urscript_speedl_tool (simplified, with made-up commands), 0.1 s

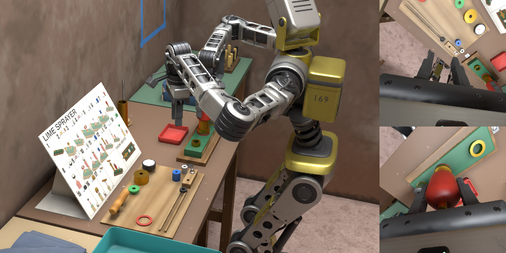R 88 881 1779, 0 100 0, -66 0 -75, 56. L -13 734 1426, 0 100 0, -24 0 97, 36. Base. Camera 1021, 2 47 88, 100 -4 0

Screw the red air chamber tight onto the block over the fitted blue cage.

right: speedl(in_tool([0.000, 0.000, 0.000, 0.00, 0.01, 2.06]), a=5)
right: rq_move(152)
left: speedl(in_tool([0.000, 0.000, 0.000, 0.00, 0.00, 0.00]), a=5)
left: rq_move(173)
set_base([0.000, 0.000, 0.00])
